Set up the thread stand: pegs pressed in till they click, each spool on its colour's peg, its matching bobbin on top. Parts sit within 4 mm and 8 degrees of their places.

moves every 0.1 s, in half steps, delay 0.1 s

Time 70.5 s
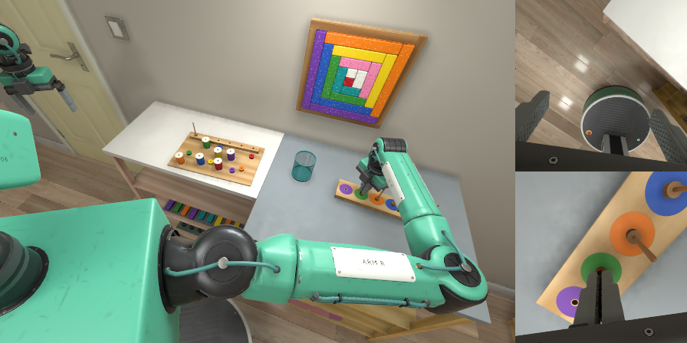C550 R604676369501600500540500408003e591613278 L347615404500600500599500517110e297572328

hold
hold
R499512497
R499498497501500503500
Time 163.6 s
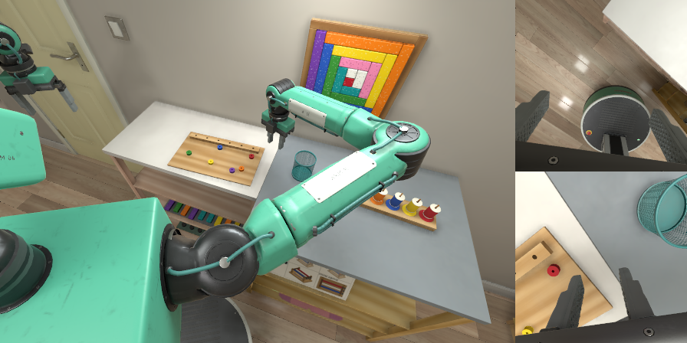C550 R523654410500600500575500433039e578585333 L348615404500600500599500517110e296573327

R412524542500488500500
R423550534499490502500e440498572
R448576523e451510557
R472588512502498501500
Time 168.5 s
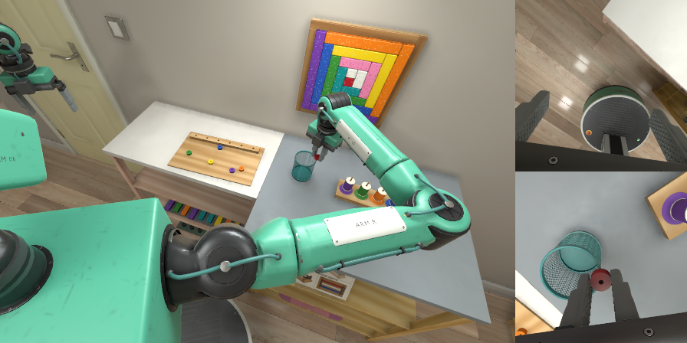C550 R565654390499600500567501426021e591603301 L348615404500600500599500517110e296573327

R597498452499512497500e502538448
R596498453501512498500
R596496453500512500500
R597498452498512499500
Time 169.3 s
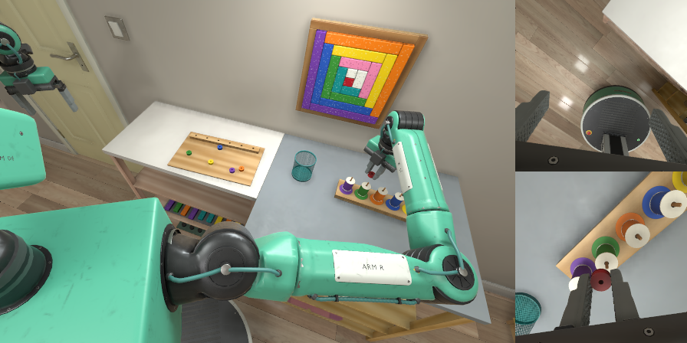C550 R607654370499600500553501415021e591616280 L348615404500600500599500517110e296573327

R596496453499510497500e499504490
R597496452501510498500e500500496
R597496452501510498500e501494498
R596496453499508497500e502490508
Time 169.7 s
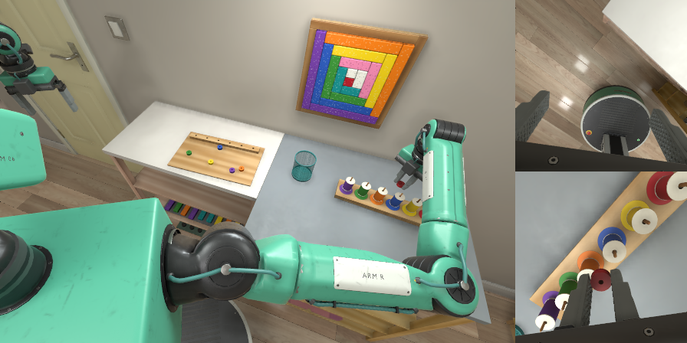C550 R630654358499600500545501411021e590617276 L348615404500600500599500517110e296572327

R593496454499506497500e504488516
R591494458499506497500e504484521
R574496464499506497500
R552496474
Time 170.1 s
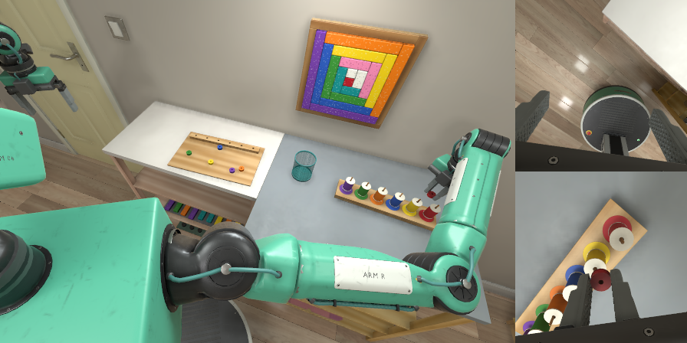C550 R650654349499600500541500409021e591615279 L348615404500600500599500517110e296573327

R526496487
R507496495
hold
hold
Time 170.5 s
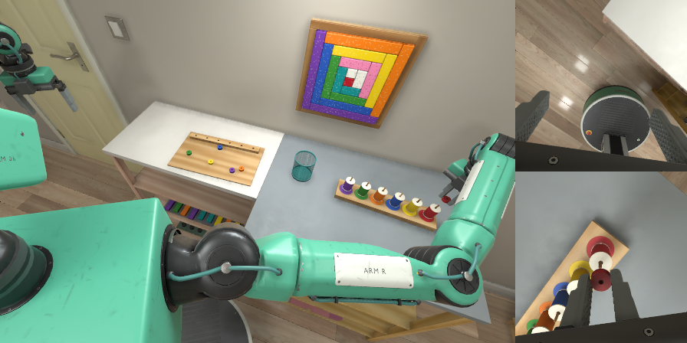C550 R655654346500600500540500408021e591614280 L348615404500600500599500517110e296573327

hold
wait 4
R496512500
R494528499
R495530497
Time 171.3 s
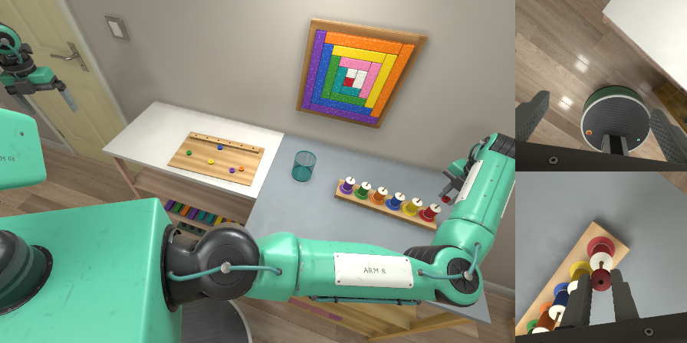C550 R655655347500600500540500408021e591614280 L348615404500600500599500517110e296573327

R498522496
R498516499
R498514499e499510506
R498516499e498508503
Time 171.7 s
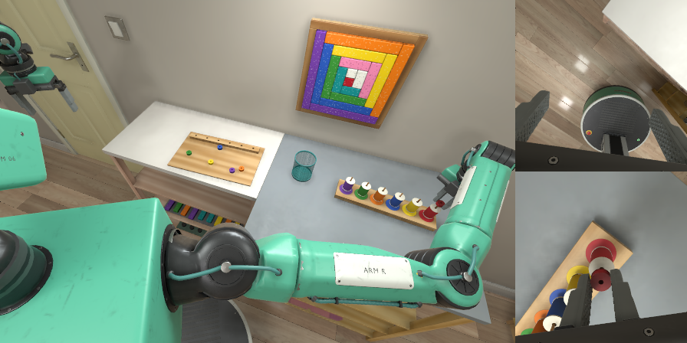C550 R654661346500600500540500408021e591614279 L348615404500600500599500517110e296573327

R499520497e499504502
R498516496
R497510498502500501517
hold
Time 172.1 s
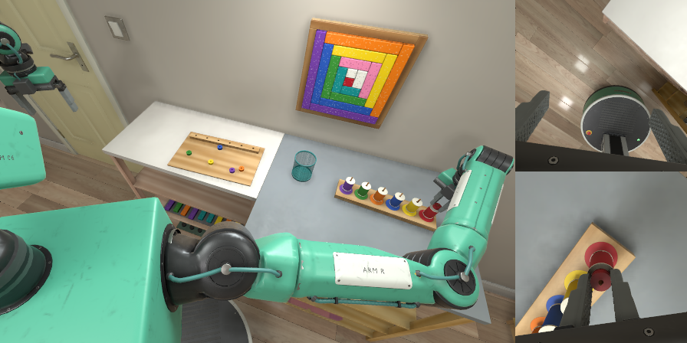C550 R654665346500600500540500408021e591616279 L348615404500600500599500517110e296572327

R499498497
hold
hold
hold
R493470500
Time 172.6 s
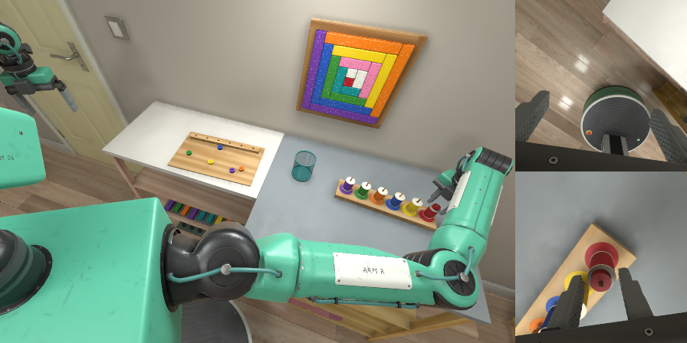C550 R654666347500600500540500408038e591616279 L348615404500600500599500517110e296572327

R479444504
R448444514e499506490
R417460524500500500503e497516482
R400474530e498502476
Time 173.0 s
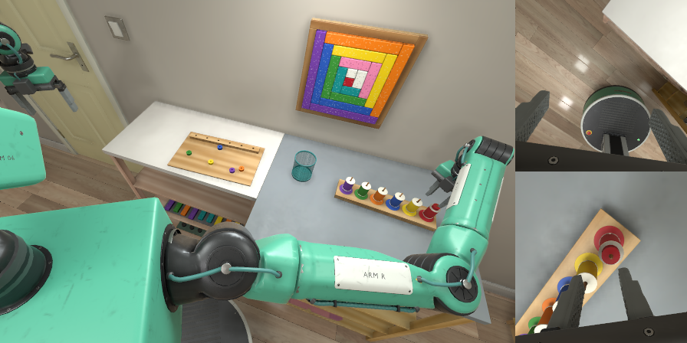C550 R645656350500600500540500408041e590617276 L348615404500600500599500517110e296573327

R393486531
R393494531
R392498532
R392498532e500504504
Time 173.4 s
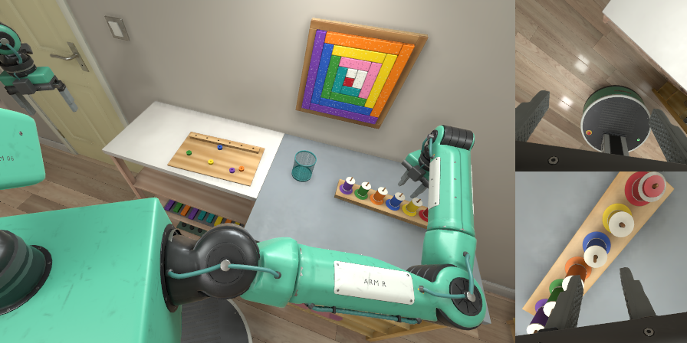C550 R625654356501600500540499408041e590617272 L348615404500600500599500517110e296572327

R392498532501500503500e500506512
R393498533e502498513
R392500532e504490521
R392500532e505486528
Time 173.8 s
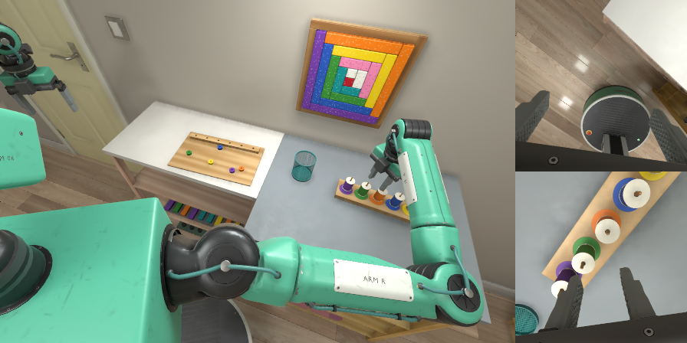C550 R600654365501600500540500408041e590617274 L348615404500600500599500517110e296573327

R392498532e504486532
R392498532e505482540
R394500532e504476549
R392498532e504472553
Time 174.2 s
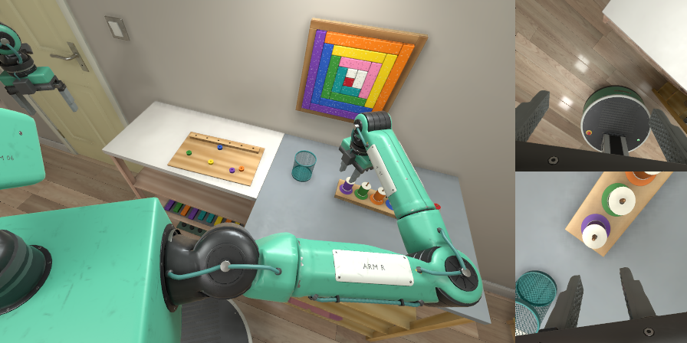C550 R581654372501600500540500408041e591614279 L348615404500600500599500517110e296572327

R393498531501500503500
R394498532
R394498532
R393498531
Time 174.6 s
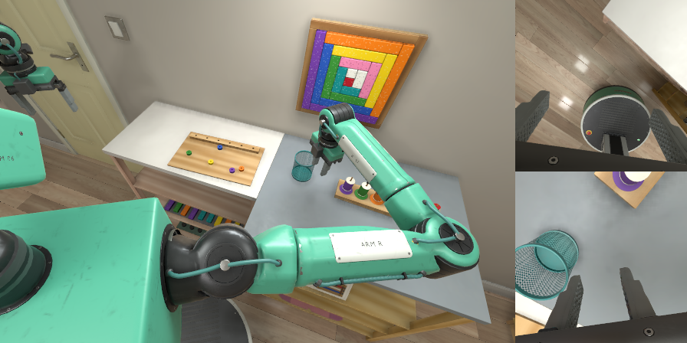C550 R558654379501600500540500408041e592608291 L348615404500600500599500517110e296573327

R394498532499500502500
R394498532
R394498532e473450591
R394496532e467448594
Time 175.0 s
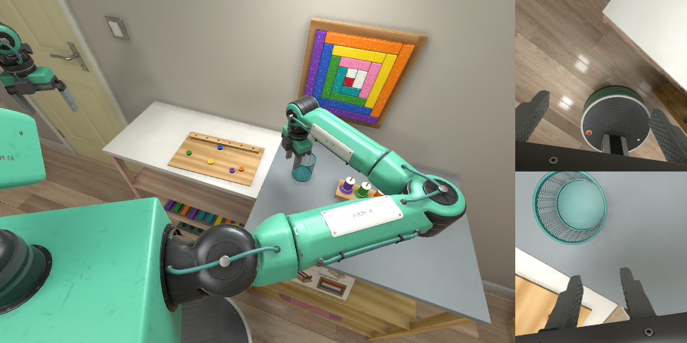C550 R533654388500600499540499408041e588596313 L348615404500600500599500517110e296572327

R397494531e460450594
R395498530e453454595
R394498532
R394498532
